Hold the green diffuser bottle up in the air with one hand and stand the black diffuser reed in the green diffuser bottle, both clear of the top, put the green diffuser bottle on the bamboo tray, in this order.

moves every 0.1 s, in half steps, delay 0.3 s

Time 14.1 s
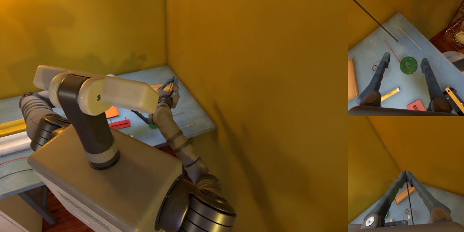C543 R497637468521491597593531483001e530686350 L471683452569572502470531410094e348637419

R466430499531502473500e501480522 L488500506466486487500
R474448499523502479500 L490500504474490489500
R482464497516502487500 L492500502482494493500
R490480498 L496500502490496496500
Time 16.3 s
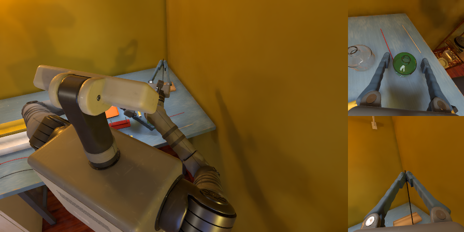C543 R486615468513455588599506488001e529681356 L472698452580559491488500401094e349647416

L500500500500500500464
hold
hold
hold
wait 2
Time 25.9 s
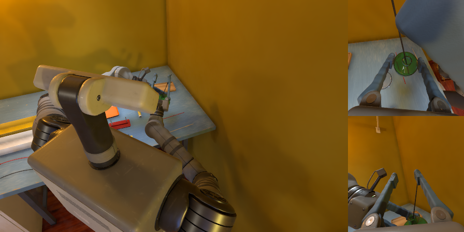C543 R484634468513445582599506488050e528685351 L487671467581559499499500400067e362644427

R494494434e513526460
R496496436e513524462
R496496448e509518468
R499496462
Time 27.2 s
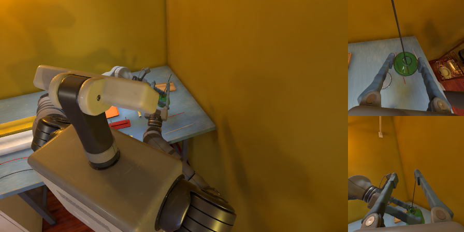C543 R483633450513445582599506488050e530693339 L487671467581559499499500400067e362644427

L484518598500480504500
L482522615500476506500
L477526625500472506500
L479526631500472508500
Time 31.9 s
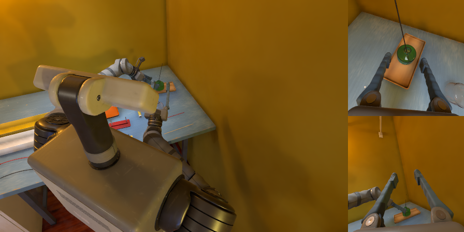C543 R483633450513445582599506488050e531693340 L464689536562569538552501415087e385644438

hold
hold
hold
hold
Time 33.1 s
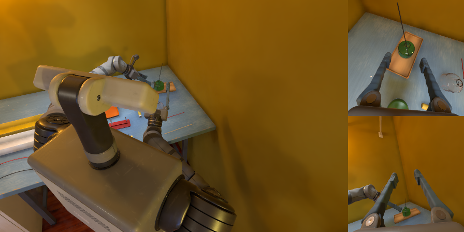C543 R483633450513445582599506488050e530693339 L459684533562569537551500414087e377642436

done
